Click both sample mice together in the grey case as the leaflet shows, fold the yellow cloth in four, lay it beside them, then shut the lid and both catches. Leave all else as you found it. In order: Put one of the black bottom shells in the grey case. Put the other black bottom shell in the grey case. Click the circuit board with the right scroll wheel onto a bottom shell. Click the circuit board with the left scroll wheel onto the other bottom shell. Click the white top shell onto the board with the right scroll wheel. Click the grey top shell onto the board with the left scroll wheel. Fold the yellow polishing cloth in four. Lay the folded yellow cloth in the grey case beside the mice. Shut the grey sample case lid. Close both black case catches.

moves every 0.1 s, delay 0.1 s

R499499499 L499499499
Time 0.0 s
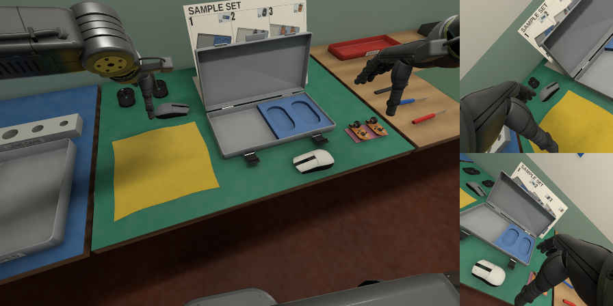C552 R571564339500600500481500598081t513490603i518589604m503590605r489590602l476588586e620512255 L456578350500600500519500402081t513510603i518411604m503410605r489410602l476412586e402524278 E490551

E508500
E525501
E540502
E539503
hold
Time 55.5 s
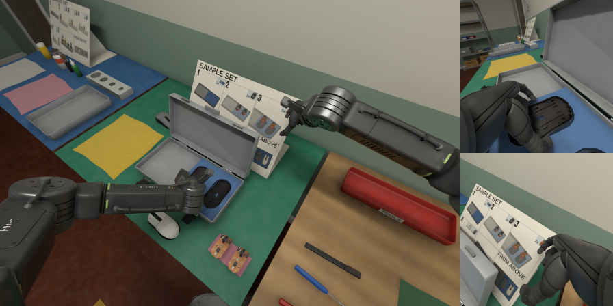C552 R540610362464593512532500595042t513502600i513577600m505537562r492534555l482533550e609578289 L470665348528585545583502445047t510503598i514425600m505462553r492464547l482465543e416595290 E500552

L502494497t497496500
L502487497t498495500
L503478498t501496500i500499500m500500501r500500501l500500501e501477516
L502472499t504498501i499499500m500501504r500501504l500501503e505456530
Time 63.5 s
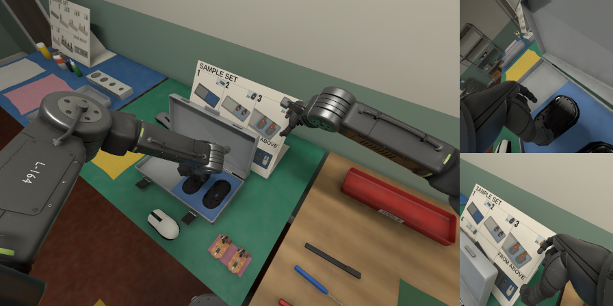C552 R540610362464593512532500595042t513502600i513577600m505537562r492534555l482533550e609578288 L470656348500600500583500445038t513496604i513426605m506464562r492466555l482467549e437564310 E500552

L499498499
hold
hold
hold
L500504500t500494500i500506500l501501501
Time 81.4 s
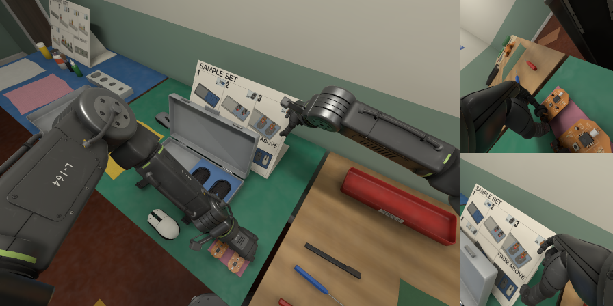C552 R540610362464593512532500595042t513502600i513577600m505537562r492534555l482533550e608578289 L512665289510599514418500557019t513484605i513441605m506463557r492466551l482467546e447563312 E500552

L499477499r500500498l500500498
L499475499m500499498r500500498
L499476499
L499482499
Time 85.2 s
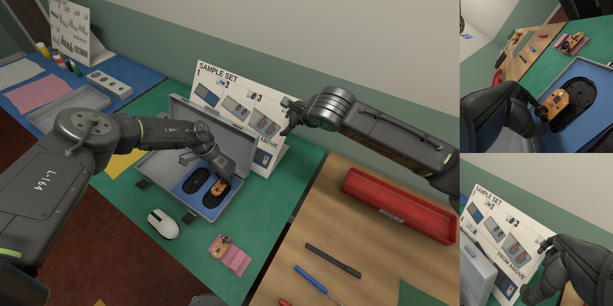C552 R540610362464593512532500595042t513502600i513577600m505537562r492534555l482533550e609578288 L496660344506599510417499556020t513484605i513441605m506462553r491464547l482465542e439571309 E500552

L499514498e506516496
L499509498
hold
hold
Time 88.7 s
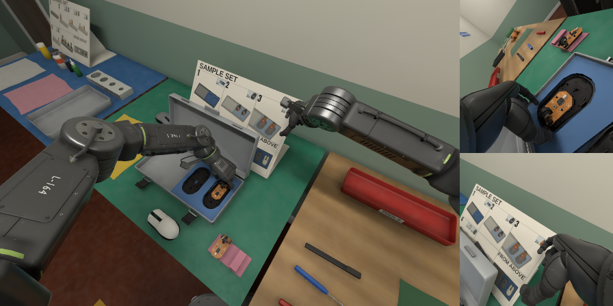C552 R540610362464593512532500595042t513502600i513577600m505537562r492534555l482533550e609578288 L496663344505599510417498556037t512497605i513432606m506462553r491464547l482465542e439575308 E500552

Lt501491500i500503500m500500505r500501505l500501503
Lt500495500i500502500m500500505r500501503l501502505
Lt500501500m500501505r500500506
L497497496500500499500t500496500i500505500l501501504
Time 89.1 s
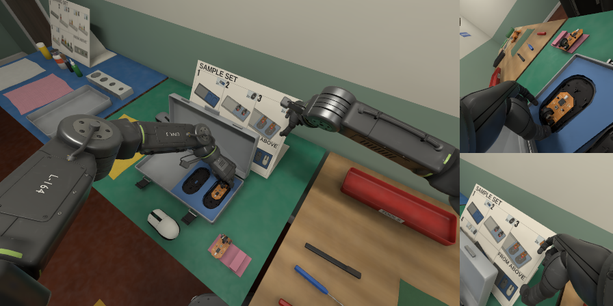C552 R540610362464593512532500595042t513502600i513577600m505537562r492534555l482533550e609578288 L496662344505599510417498556027t513488605i513434605m506463558r491466551l482466546e439574308 E500552

L493493492501499497500t500491500i500511500
L490492490t500489500i500512500
L489494489501499498500t500489500i500505500
L492500491t500495500i500504500
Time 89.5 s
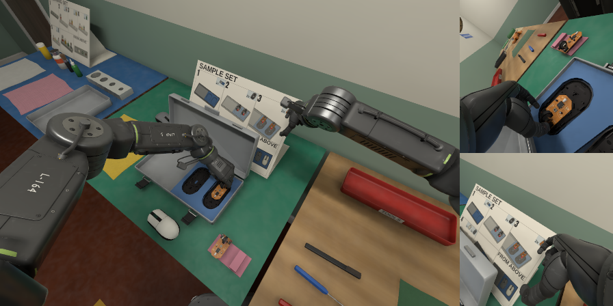C552 R540610362464593512532500595042t513502600i513577600m505537562r492534555l482533550e608578288 L495660342507599511417500555016t513482605i513443606m506464562r491466556l482468550e434573308 E500552

L496505494t500496500
L498509497t500498499i501505499r500500499
L499512498t500492497i501510497m500500498r500500497l500500498
L499512498t500499500i499500500m500500501r501500500l500499500
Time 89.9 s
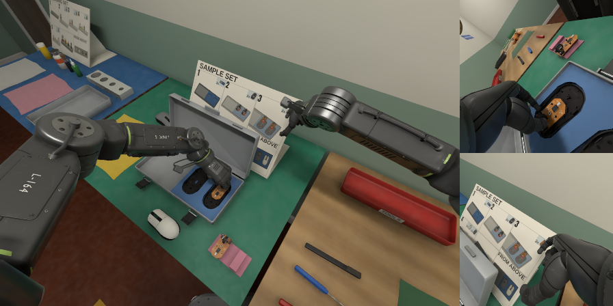C552 R540610362464593512532500595042t513502600i513577600m505537562r492534555l482533550e609578288 L493661340507599511417500555008t513476605i513447605m506464562r491466556l482468550e432573307 E500552

L499511499i499497501r500500501l500500501
L499509499
L500507499
L500507499
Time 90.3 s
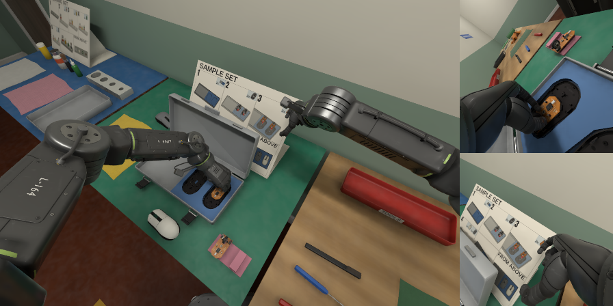C552 R540610362464593512532500595042t513502600i513577600m505537562r492534555l482533550e609578289 L493665340508599511417500555005t513474604i513448605m506464563r492466556l482467550e433576307 E500552

L500508499
L499508499i500497500
hold
hold
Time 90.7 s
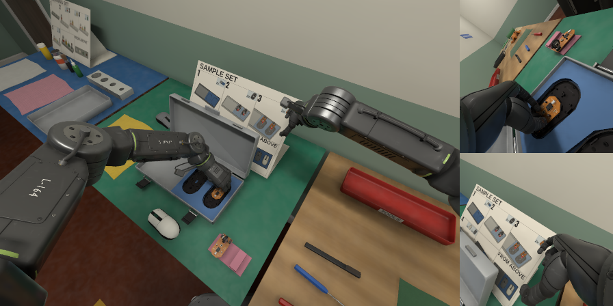C552 R540610363464593512532500595042t513502600i513577600m505537562r492534555l482533550e609578290 L493666341508599512416500555005t513474604i513448605m506464563r491466556l482467550e434577307 E500552

Lt499501500i499497501
Lt500497499i500501500m500500499r500500499l500500499
Lt501492498i501506499m500500497r500500498l500500498
Rt500499500i500501501 Lt501491498r500500497l501500498
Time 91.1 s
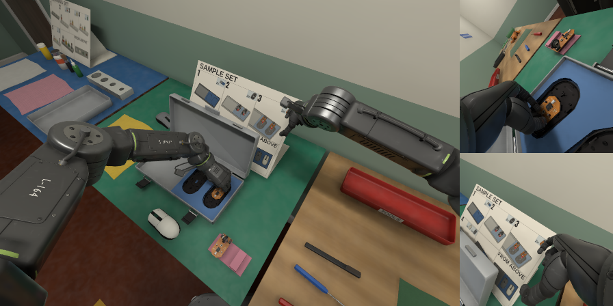C552 R540610363464593512532500595042t513502600i513577600m505537562r492534555l482533550e608578290 L493666341507599512416500555005t513474604i513448605m506464562r491466555l482467550e434577307 E500552

Rt500496502i499505503 Lm500500497l501499498
Rt501492504i500508504 Li501506498m500500497r500500498l501499498
Rt501490503i500510502 Lr500500498l501500498
Rt500492502
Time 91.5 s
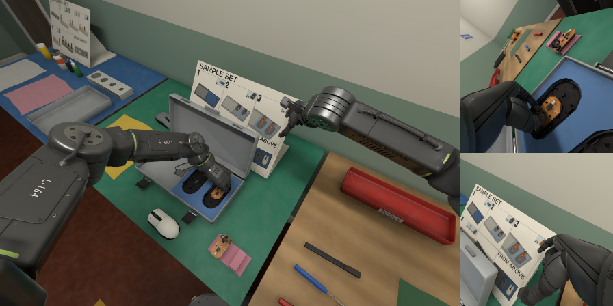C552 R540610363464593512532500595052t513496603i512584604m505537562r492534555l482533550e608578289 L493666341508599511417500555000t513469603i513450604m506463559r492466553l482467547e434577307 E500552

Rt499495500 Lm500500497r500500498l500500498
Ri500501500
Lr500500498l500500498
Lm500500498r500500498l500500498
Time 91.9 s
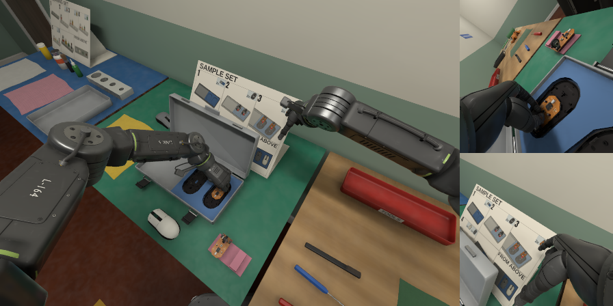C552 R540610363464593512532500595061t512490603i513589604m505537562r492534555l482533550e608578289 L493666341508599512416500555000t513467603i514452603m506463555r492467550l482467545e434577307 E500552

R499499499t500502501i500493502
R496497495500497499500t500508501i500487502 L499502498t500500501i500501500m499500500r500499500l500499500
R492495489499493497500t500512501i500484501 L499496498t500506501i500496501m499500504r500500503l501501502
R486498481499489495500t500512501i500488500 L499485498t500510502i499492502r500500506l500500504
R480503473498485493500i500496500 L500473499t500511502i499492502m500500503
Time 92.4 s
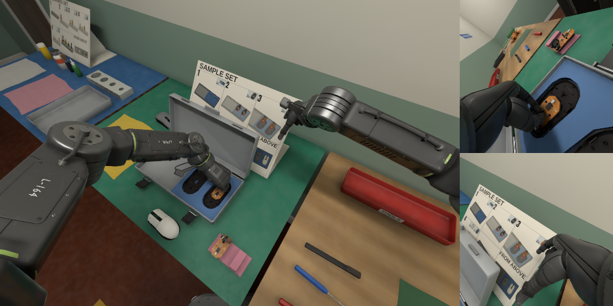C552 R539609361465593511529500596050t512495604i513577606m505537562r492534555l482533550e609578289 L493666340507599511416500555000t513467603i514451603m505464555r492466550l482467545e434576307 E500552

R476509466498483492500i500497500 L500462499m500501503l500500503
R474513462498481492500t500503498 L499456498m500501503
R474516462499480492500t500496499 L494452497500497500500t500501500r500500501
R474518463499480492500t500503500i500492500m500500499r500500499l500500499 L487450496499494500500m500500502l500500501
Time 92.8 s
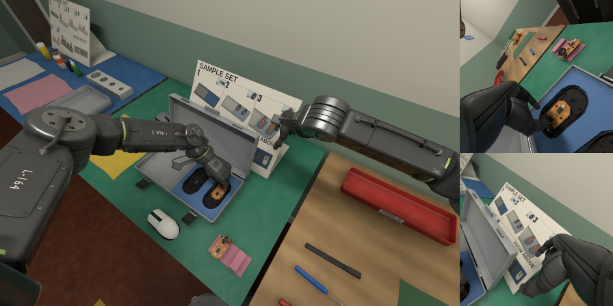C552 R532611350472596503511500599037t513504605i513571605m505537562r492534555l482533550e609578288 L493655340507599512416500555011t513478605i513444605m505464560r492466555l482467549e429568308 E500552

R474519464500480491500t500502500i500499500m499500500r499500500l499500500 L477448493499491500500l500500501
R473520463500480491500t500504500l500500501e492506505 L469446490498489500500m500499501l500500501
R473521463501480491500t500504500m500500501r500500501l500500501 L462445488498489500500m500499501
R474520463501480491500i500502500 L459446487498488500500
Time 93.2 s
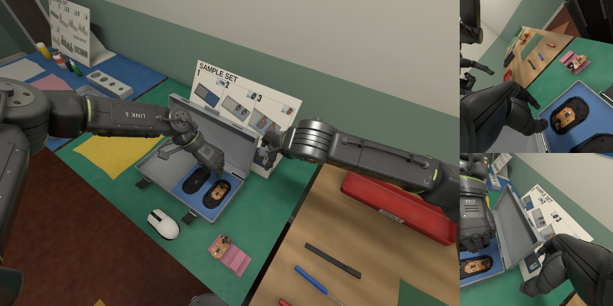C552 R524618337482598498487500599034t513506605i513568605m505537562r491534555l482533550e606581289 L487637338506599512412499547011t513478605i513443605m505464561r492467556l482467550e418553305 E500552

R475521463502480492500 L457447487498489501500
R475521463502480492500 L457449487498489501500e457472464
R476523464503480492500 L461455488498490501500e460485464
R476523464503480492500 L467464490499491500500e466496468
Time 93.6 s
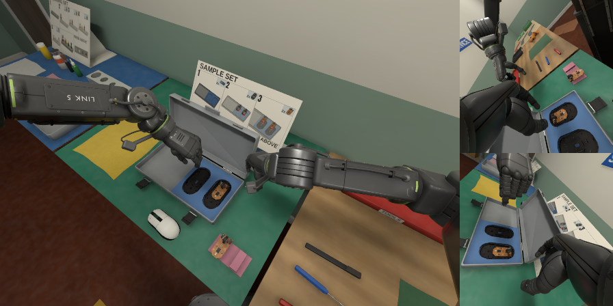C552 R516626325493600498463500593032t513509605i513570605m505537563r492534556l482533551e603585291 L473619334504599512406500534012t513478605i513443605m505464562r492467556l482467550e403540294 E500552

R476525465504480493500 L478477493
R476525465504480493500
R478527466505480493500
R480529468505480493500
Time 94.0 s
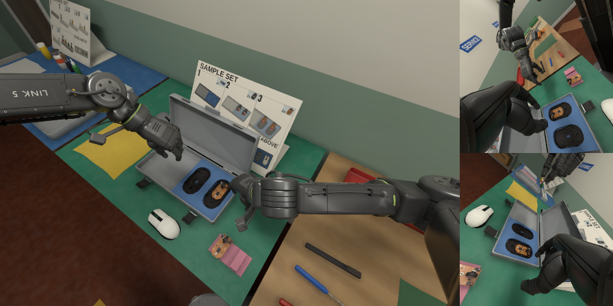C552 R508635313503600502442500581032t513509605i513570605m505537563r492534556l482533551e597590292 L464609331503599511404500527012t513478605i513443605m505464562r492467556l482467550e394538285 E500552

R483529471505482494500e484514501
R485529476505484495500e486512500
R490525483505487497500e491508500
R494520490503490498500e495506499
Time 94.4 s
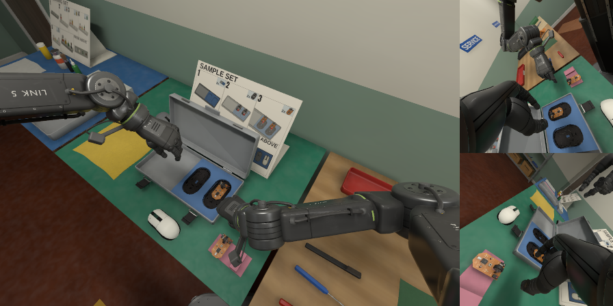C552 R502645303509599510425500567032t513509605i513570605m505537563r492534556l482533551e591596292 L464609331503599511404500527012t513478605i513443605m505464562r492467556l482467550e394538285 E500552

R498512494502494499500
hold
hold
hold
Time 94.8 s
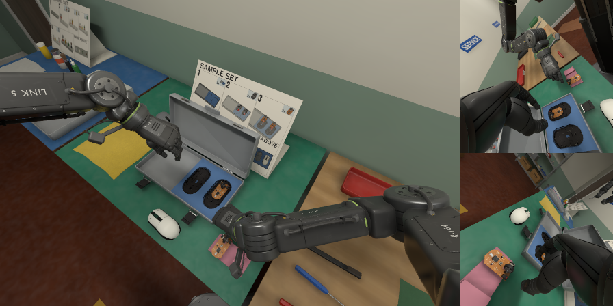C552 R500650300510598514420500559032t513509605i513570605m505537563r492534556l482533551e590598291 L464609331503599511404500527012t513478605i513443605m505464562r492467556l482467550e394538285 E500552

hold
hold
R500507498
R500516496500499500500
R500526495500498500500
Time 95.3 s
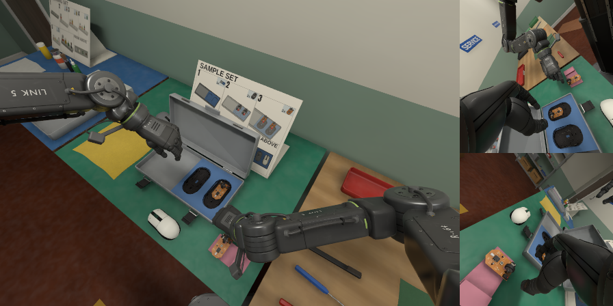C552 R500651300510599514420500559032t513509605i513570605m505537563r492534556l482533551e590598291 L464609331503599511404500527012t513478605i513443605m505464562r492467556l482467550e394538285 E500552

R500532495500497500500
R500531496
R500527497
R500519498e496505497
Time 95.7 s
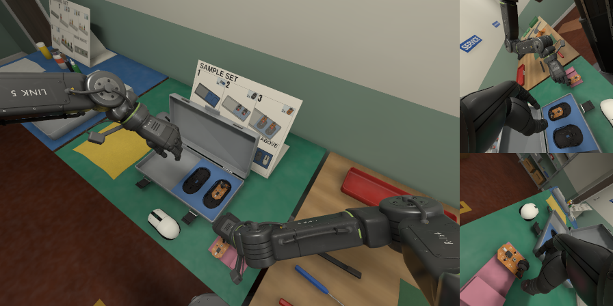C552 R500661299510599514418500557032t513509605i513570605m505537563r492534556l482533551e589602288 L464609331503599511404500527012t513478605i513443605m505464562r492467556l482467550e394538285 E500552

R500513498
hold
R501503499
hold
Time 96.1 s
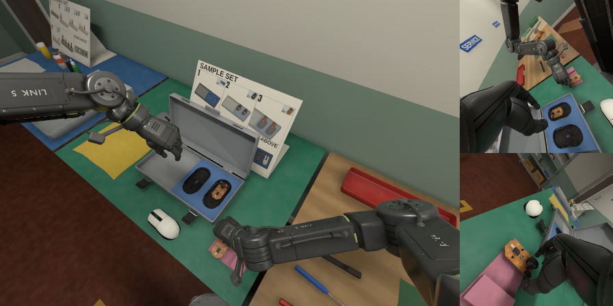C552 R500666299510599514418500557032t513509605i513570605m505537563r492534556l482533551e588603287 L464609331503599511404500527012t513478605i513443605m505464562r492467556l482467550e394538285 E500552

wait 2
R500499499t500502500i500497500
Rt500504500i500495500
hold
Rt500504500i500495500
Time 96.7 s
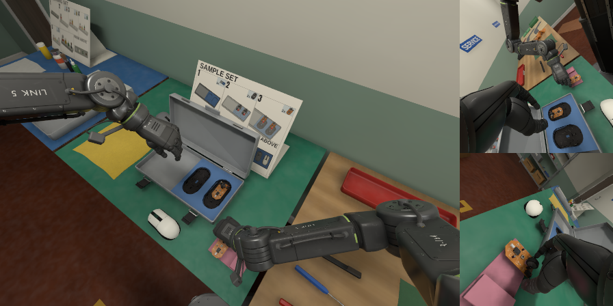C552 R500666299510599514418500557028t513511605i513566605m505537563r492534556l482533551e588603287 L464609331503599511404500527012t513478605i513443605m505464562r492467556l482467550e394538285 E500552

Rt500504500i500495500
Rt500504500i500495500
Rt500504500i500495500
Rt500505500i500495500
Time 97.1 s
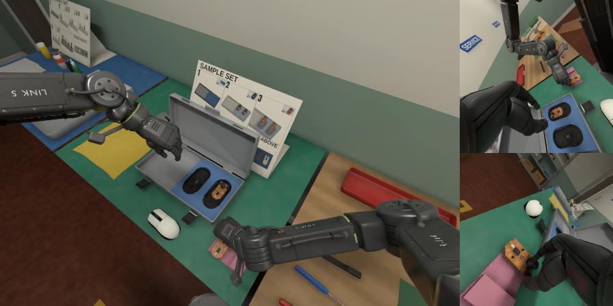C552 R500666299510599514418500557021t513515605i513561605m505537563r492534556l482533551e588603287 L464609331503599511404500527012t513478605i513443605m505464562r492467556l482467550e394538285 E500552

Rt500502500i500498500
Rt500506499i501494499m500500499r500500499l500500499
Rt500509498i501491498m500500497r500500497l501500498
hold
Rt501511498i501489498m500500497l501500498
R501498499m500500497r500500498l501500498
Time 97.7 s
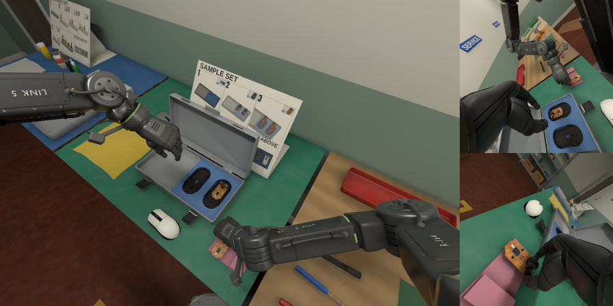C552 R500666299510599514418500557019t513516605i513560605m505537560r492534553l483533549e588603287 L464609331503599511404500527012t513478605i513443605m505464562r492467556l482467550e394538285 E500552

R501495499r500500498
R501490499m500500497r500500498l500500498
R500485499
R500480499m500500497r500500498l500500498
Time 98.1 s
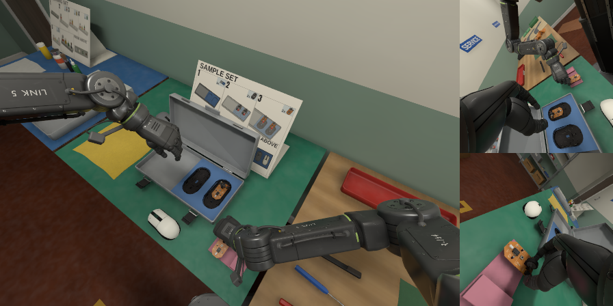C552 R500664299509599514418500557019t513516605i513559606m505537557r492533551l483533547e588603287 L464609331503599511404500527012t513478605i513443605m505464562r492467556l482467550e394538285 E500552

R500476499
R501475499
R501478499m500501498r500501498l500501498
R501486499
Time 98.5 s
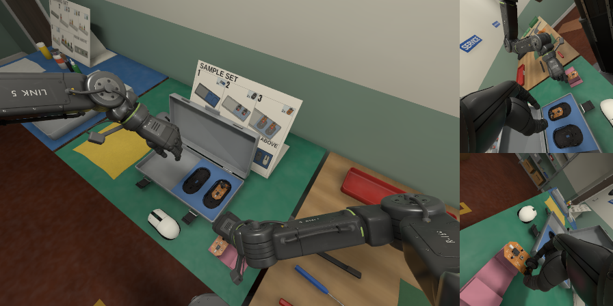C552 R500656298509599514418500557019t513516605i513559606m505537554r492533550l482533545e589601289 L464609331503599511404500527012t513478605i513443605m505464562r492467556l482467550e394538285 E500552

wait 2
Rr499501499l500501499
hold
R500498500e499496504
R499490504
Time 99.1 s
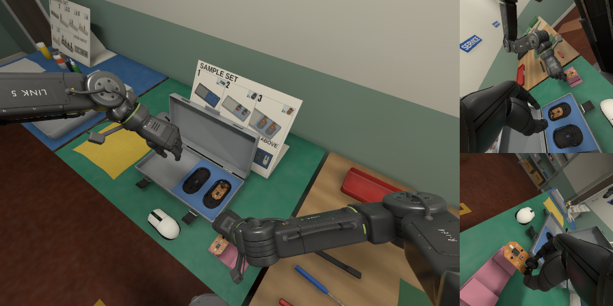C552 R500654298510599514418500557020t513516605i513559606m505538553r491535548l482534543e590600290 L464609331503599511404500527012t513478605i513443605m505464562r492467556l482467550e394538285 E500552

R497481510
R492477523
R487477536500499501500
R483481548e486480523
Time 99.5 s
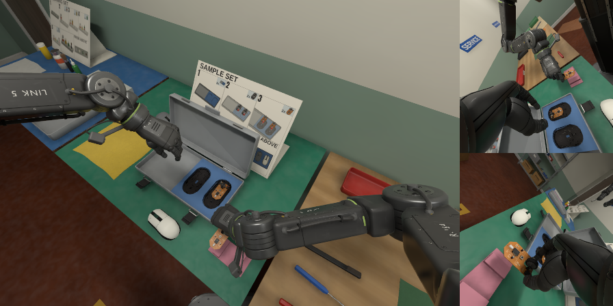C552 R499649302510599514418500557020t513516605i513559606m505538553r491535547l482535543e589597293 L464609331503599511404500527012t513478605i513443605m505464562r492467556l482467550e394538285 E500552

R481486554500499502500e482480523
R480491557
R479494557500500502500
R479497557
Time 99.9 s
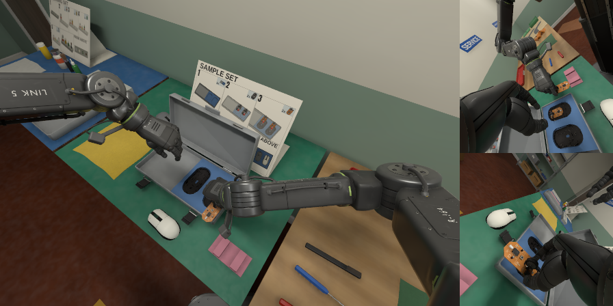C552 R492644320508599514417499556020t513516605i513559606m505538553r491535547l482535543e583590300 L464609331503599511404500527012t513478605i513443605m505464562r492467556l482467550e394538285 E500552

R479499558500499502500
R480503558500499502500
R480506557e465490513
R483512550e464494510
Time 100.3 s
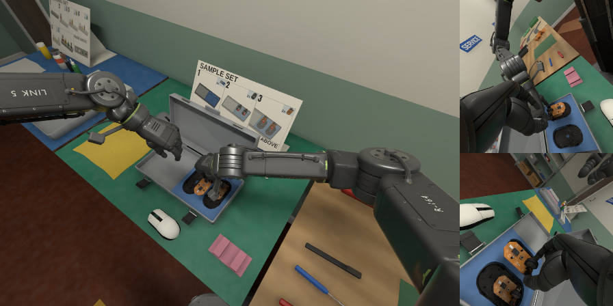C552 R484644340507599513417499555020t513516605i513559606m505538553r491535547l482535543e573586306 L464609331503599511404500527012t513478605i513443605m505464562r492467556l482467550e394538285 E500552

R486516542501500502500
R490520528
R495519516
R499514506
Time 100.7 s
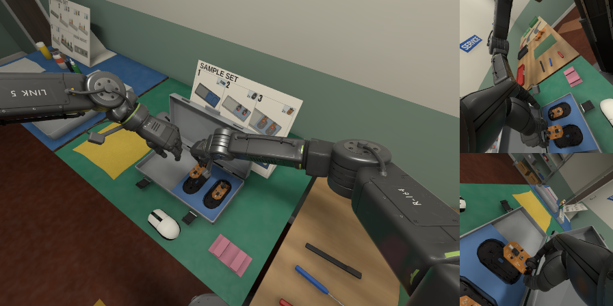C552 R478649355505599512417498555020t513516605i513559606m505538553r491535547l482535543e561585308 L464609331503599511404500527012t513478605i513443605m505464562r492467556l482467550e394538284 E500552

hold
hold
L501499499
hold
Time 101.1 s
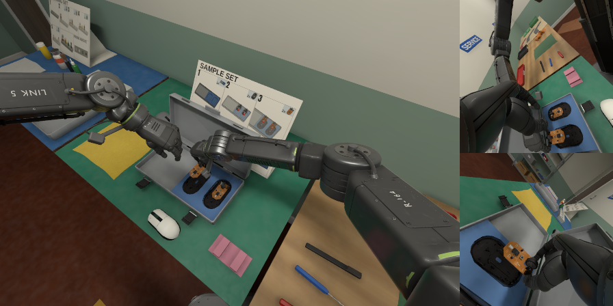C552 R477652357505599513417497555020t513516605i513559606m505538553r491535547l482535543e559587307 L464609331503599511404500527012t513478605i513443605m505464562r492467556l482467550e394538284 E500552

R501501499
R501506499499499500500
R500513500498499500500
R500520500497499501500
R500525500497499501500
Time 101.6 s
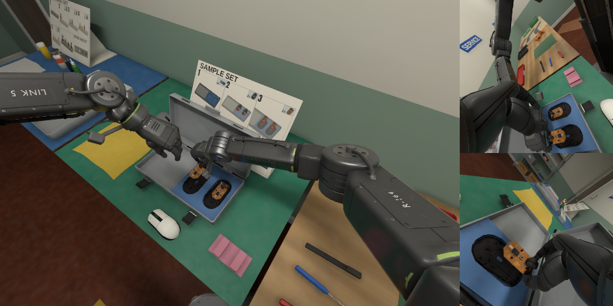C552 R477655357505599512416497555020t513516605i513559606m505538553r491535547l482535543e558587307 L464609331503599511404500527012t513478605i513443605m505464562r492467556l482467550e394538284 E500552

R501524499
R501520499
R501514498
R501508499
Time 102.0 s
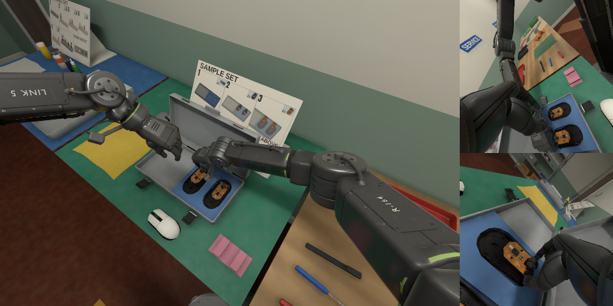C552 R477663357504600509416499554020t513516605i513559606m505538553r491535547l482535543e554591305 L464609331503599511404500527012t513478605i513443605m505464562r492467556l482467550e394538284 E500552

hold
hold
hold
Rt501508499i501492498r500501500
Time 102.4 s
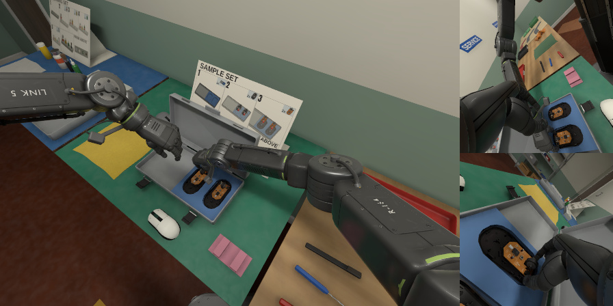C552 R477665358504599509416498554020t513516605i513559606m505538553r491535547l482535543e553592305 L464609331503599511404500527012t513478605i513443605m505464562r492467556l482467550e394538285 E500552

Rt500503500i500497500
Rt500499500i500501500r500499500
R501501498t500499500i500502500r500499500
Rt500498500i500502500
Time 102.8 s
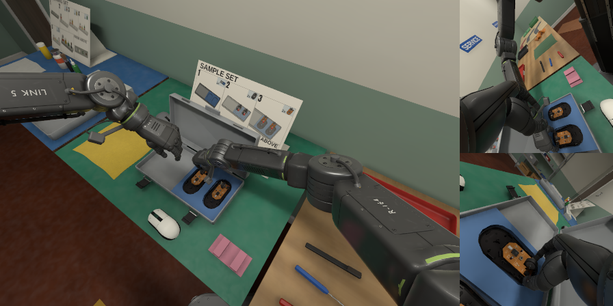C552 R477665358504599509416498554021t513515605i512560606m505538553r491535547l482535543e553592304 L464609331503599511404500527012t513478605i513443605m505464562r492467556l482467550e394538285 E500552

Rt500498500i500503500
Rt500496500i500505500
Rt500496500i500506500
Rt500495499i500506500
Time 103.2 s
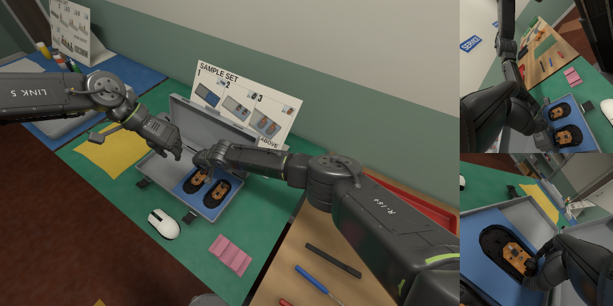C552 R477665358504599509416498554023t513514605i513561605m505538553r491535547l482535543e553592304 L464609331503599511404500527012t513478605i513443605m505464562r492467556l482467550e394538285 E500552

Rt500494499i500507500
hold
Rt499493500i500508500
Ri500508501
Rt499493501i500509501
R501499499
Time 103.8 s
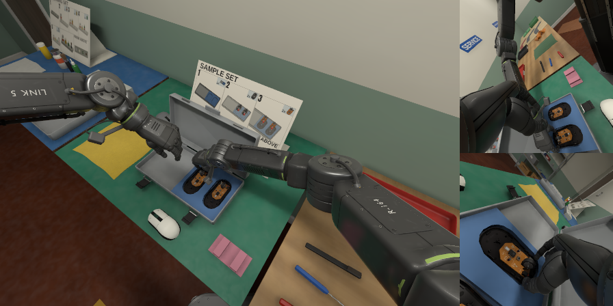C552 R477665358504599509416498554025t513513604i513562605m505538553r491535547l482535543e553592304 L464609331503599511404500527012t513478605i513443605m505464562r492467556l482467550e394538285 E500552

R501498499t499492501i499510501
R501496499
R502491500i499510500
R502488500t499492500i499510500
R502489499t500498500i500502500m500500501r500500501l500500501
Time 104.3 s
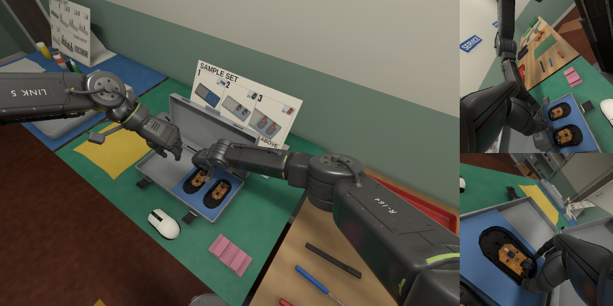C552 R477664358504599509416498554032t513508605i513569606m505538553r491535547l482535543e553592305 L464609331503599511404500527012t513478605i513443605m505464562r492467556l482467550e394538285 E500552

Rt500506500i500495500m500499505l500499503
Rt500508500i500494500m500498506r500499505
Ri500495500m500499506r500499504l501499505
R500499499m500500505l500500503
